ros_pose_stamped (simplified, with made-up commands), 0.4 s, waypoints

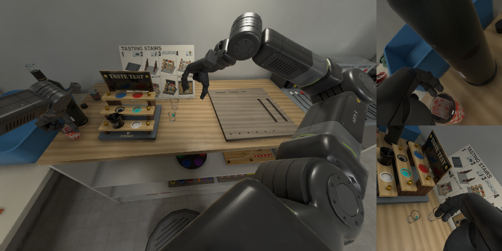R 400 -301 234, 8 2 -100, 96 26 9, 61, tips 14 9 124, 24 85 126, 6 85 125, -10 40 66, -21 39 60. L 669 178 61, 0 0 -100, -69 -72 0, 61, tips 15 -9 125, 24 -85 126, 6 -84 125, -10 -40 66, -22 -39 59. Base. Head -34 46. Camera 81 -47 495, 54 -39 -74, -57 -82 3
right_pose: {position: {x: 0.4004, y: -0.3007, z: 0.2336}, orientation: {x: 0.609, y: 0.792, z: 0.035, w: 0.026}}
right_gripper: {position: 0.0615}
right_thumb: {thumb_x: 0.0145, thumb_y: 0.0087, thumb_z: 0.1244}
right_index: {index_x: 0.0241, index_y: 0.0851, index_z: 0.1258}
right_middle: {middle_x: 0.0065, middle_y: 0.0852, middle_z: 0.1252}
right_ring: {ring_x: -0.0098, ring_y: 0.0402, ring_z: 0.0661}
right_little: {little_x: -0.0214, little_y: 0.0391, little_z: 0.0598}
left_pose: {position: {x: 0.6686, y: 0.1776, z: 0.0609}, orientation: {x: 0.928, y: -0.373, z: 0.000, w: 0.001}}
left_gripper: {position: 0.0606}
left_thumb: {thumb_x: 0.0145, thumb_y: -0.0090, thumb_z: 0.1248}
left_index: {index_x: 0.0237, index_y: -0.0847, index_z: 0.1256}
left_middle: {middle_x: 0.0062, middle_y: -0.0845, middle_z: 0.1255}
left_ring: {ring_x: -0.0098, ring_y: -0.0399, ring_z: 0.0659}
left_little: {little_x: -0.0215, little_y: -0.0395, little_z: 0.0590}
base: {forward: 0.0000, left: 0.0000, turn_left: 0.000}
head: {pan: -0.601, tilt: 0.801}

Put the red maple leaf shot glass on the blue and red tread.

right_pose: {position: {x: 0.4005, y: -0.3007, z: 0.2335}, orientation: {x: 0.609, y: 0.792, z: 0.035, w: 0.026}}
right_gripper: {position: 0.0617}
right_thumb: {thumb_x: 0.0145, thumb_y: 0.0082, thumb_z: 0.1244}
right_index: {index_x: 0.0241, index_y: 0.0852, index_z: 0.1258}
right_middle: {middle_x: 0.0064, middle_y: 0.0854, middle_z: 0.1252}
right_ring: {ring_x: -0.0098, ring_y: 0.0402, ring_z: 0.0660}
right_little: {little_x: -0.0211, little_y: 0.0392, little_z: 0.0593}
left_pose: {position: {x: 0.6697, y: 0.1784, z: 0.0599}, orientation: {x: 0.928, y: -0.373, z: 0.000, w: 0.001}}
left_gripper: {position: 0.0598}
left_thumb: {thumb_x: 0.0146, thumb_y: -0.0091, thumb_z: 0.1248}
left_index: {index_x: 0.0236, index_y: -0.0844, index_z: 0.1255}
left_middle: {middle_x: 0.0062, middle_y: -0.0825, middle_z: 0.1255}
left_ring: {ring_x: -0.0099, ring_y: -0.0398, ring_z: 0.0659}
left_little: {little_x: -0.0213, little_y: -0.0395, little_z: 0.0587}
base: {forward: -0.0001, left: -0.0001, turn_left: 0.000}
head: {pan: -0.599, tilt: 0.800}
